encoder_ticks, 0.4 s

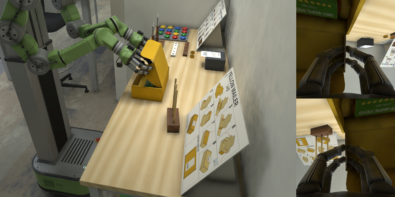R joints -23 -33 47 101 -8 -73 -37, 549 -110 1015, 86 -9 -51, 13 99 4, 0, tips 18 -5 146, 18 7 146, -18 6 146, -18 -6 146. L joints -27 -35 53 95 -11 -73 -33, 549 90 1015, 86 8 -51, -12 99 -4, 0, tips 19 5 146, 18 -7 146, -18 -7 145, -18 5 146. Torso joints 756. Base. Camera 738 -1127 1583, -15 80 -58, 98 19 2
1783,1673,2584,3196,1958,1213,1627,0,18,-5,146,18,7,146,-18,6,146,-18,-6,146,1745,1647,2655,3128,1923,1223,1667,0,19,5,146,18,-7,146,-18,-7,145,-18,5,146,756,0,0,2048

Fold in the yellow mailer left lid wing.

1735,1640,2425,3234,1626,1484,1803,0,18,24,126,18,-34,114,-18,-31,117,-18,27,124,1691,1622,2495,3171,1592,1456,1861,0,19,-23,128,18,32,118,-18,30,118,-18,-32,119,756,0,0,2048
